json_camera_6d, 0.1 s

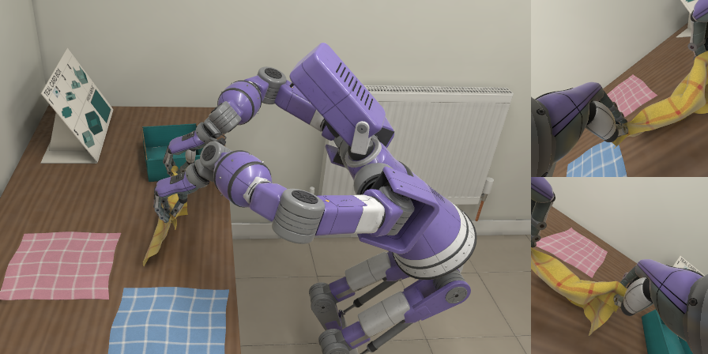R -252 -10 1628, -19 83 52, -98 -16 -11, 0, tips 18 49 119, 21 63 125, 4 58 125, -12 56 122. L -255 93 1467, -20 83 52, 98 15 12, 0, tips 16 -34 124, 21 -47 125, 5 -46 125, -13 -47 122. Base. Camera 1051, 6 -84 -54
{"right": {"position": [-0.252, -0.010, 1.628], "rotation": [0.012, 0.537, -0.843, -0.981, -0.157, -0.114], "gripper": 0.000, "thumb": [0.018, 0.049, 0.119], "index": [0.021, 0.063, 0.125], "middle": [0.004, 0.058, 0.125], "ring": [-0.012, 0.056, 0.122]}, "left": {"position": [-0.255, 0.093, 1.467], "rotation": [-0.024, -0.536, 0.844, 0.980, 0.153, 0.125], "gripper": 0.000, "thumb": [0.016, -0.034, 0.124], "index": [0.021, -0.047, 0.125], "middle": [0.005, -0.046, 0.125], "ring": [-0.013, -0.047, 0.122]}, "base": [0.000, 0.000, 0.000]}

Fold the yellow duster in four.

{"right": {"position": [-0.257, -0.028, 1.617], "rotation": [0.065, 0.536, -0.842, -0.975, -0.146, -0.168], "gripper": 0.000, "thumb": [0.018, 0.065, 0.111], "index": [0.020, 0.045, 0.119], "middle": [0.004, 0.050, 0.121], "ring": [-0.012, 0.056, 0.122]}, "left": {"position": [-0.245, 0.076, 1.456], "rotation": [-0.076, -0.535, 0.841, 0.974, 0.141, 0.178], "gripper": 0.000, "thumb": [0.019, -0.067, 0.109], "index": [0.019, -0.029, 0.116], "middle": [0.005, -0.037, 0.120], "ring": [-0.013, -0.048, 0.122]}, "base": [0.000, 0.000, 0.000]}
